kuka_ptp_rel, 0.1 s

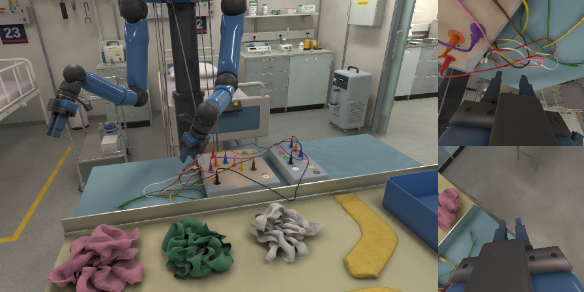R joints 42 3 122 0 -88 0, 432 -530 254, 45 -40 -80, -66 -75 0, 21. L joints -24 27 66 27 -104 59, 471 -71 119, -36 -33 -87, 52 -85 10, 40. Torso joints 837. Base. Camera 1484 -136 630, -89 17 -42, 20 98 -3

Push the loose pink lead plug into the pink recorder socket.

L: PTP_REL {A1 0.50, A2 2.78, A3 -7.57, A4 1.68, A5 2.40, A6 0.12}
